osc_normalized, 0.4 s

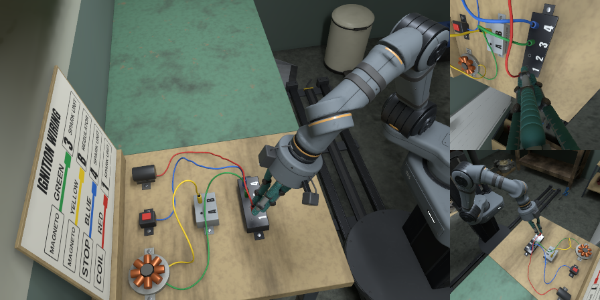R 589 54 83, 43 3 -90, -53 -80 -28, 14. Base. Camera 693 509 870, -5 -63 -78, -99 14 -5

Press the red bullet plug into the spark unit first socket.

[0.021, 0.015, -0.058, -0.114, -0.117, 0.121, 0.99, 0.000, 0.000, 0.000]
